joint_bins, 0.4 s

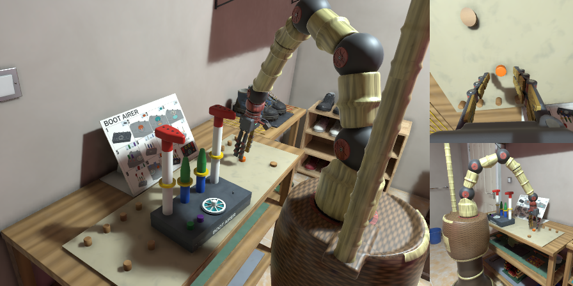R joints 33 22 38 87 9 26 -39, 540 -307 60, 13 0 -99, 2 100 0, 60. Torso joints 252. Camera -84 816 741, 51 -73 -45, -80 -60 6

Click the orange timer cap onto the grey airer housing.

128 130 128 127 128 127 128 85 128
